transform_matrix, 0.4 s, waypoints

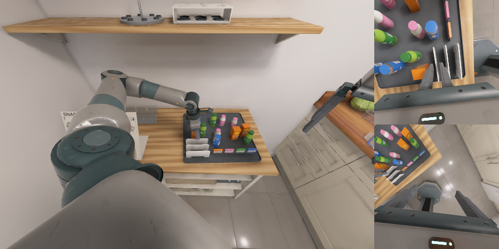R 515 -86 456, 0 0 -100, 0 -100 0, 128. L 489 346 113, 12 -12 -98, -69 -72 0, 20. Base. Head 45 47. Camera 112 58 718, 48 48 -73, 71 -71 0
right matrix: 1.000 -0.001 -0.002 0.515 -0.001 -1.000 -0.002 -0.086 -0.002 0.002 -1.000 0.456; gripper: 0.128
left matrix: 0.709 -0.695 0.122 0.489 -0.684 -0.719 -0.123 0.346 0.173 0.004 -0.985 0.113; gripper: 0.020
base: 0.000 0.000 0.000
head: 0.786 0.818

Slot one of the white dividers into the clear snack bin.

right matrix: 1.000 -0.001 -0.001 0.515 -0.001 -1.000 -0.001 -0.086 -0.001 0.001 -1.000 0.456
left matrix: 0.709 -0.695 0.121 0.490 -0.684 -0.719 -0.123 0.349 0.173 0.004 -0.985 0.046
base: 0.000 0.000 -0.001
head: 0.783 0.817
